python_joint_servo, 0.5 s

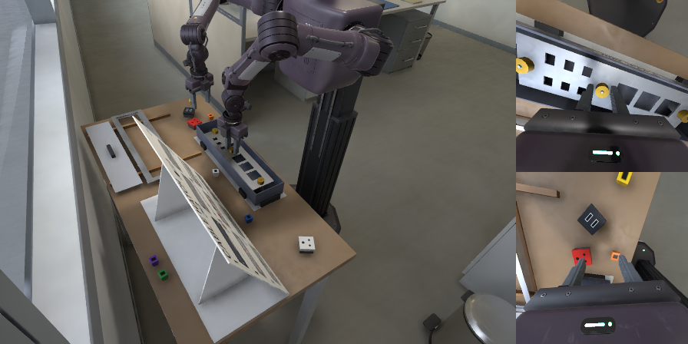R joints 94 79 -115 122 -72 -11 28, 348 -333 92, 0 -1 -100, -97 -24 0, 62. L joints 107 -9 -133 101 -43 8 -148, 364 -42 57, 0 0 -100, -26 97 0, 31. Torso joints 770. Base. Camera 841 774 830, -43 -58 -69, -83 55 6
right.servo_j([1.642, 1.372, -2.002, 2.128, -1.257, -0.184, 0.486])
right.gripper.move(0.062)
left.servo_j([1.867, -0.153, -2.313, 1.763, -0.751, 0.148, -2.587])
left.gripper.move(0.031)
torso.move(0.770)
base.move(0.000, 0.000, 0.000)

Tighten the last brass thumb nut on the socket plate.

left.servo_j([1.730, -0.050, -2.169, 1.732, -0.950, 0.065, -1.774])
